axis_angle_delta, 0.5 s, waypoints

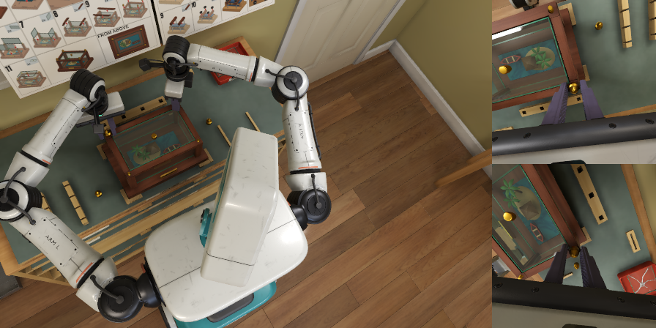R 534 -97 171, 0 0 -100, 84 -54 0, 26. L 517 133 171, 0 0 -100, 5 100 0, 26. Base. Camera -20 146 1237, 24 -30 -92, -45 -87 17

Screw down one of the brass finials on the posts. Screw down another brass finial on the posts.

right position: 0.0 0.0 0.0; rotation: 0.00 0.00 1.00 55.9
left position: 0.0 0.0 0.0; rotation: 0.00 0.00 1.00 55.7
base: 0.0 0.0 0.0
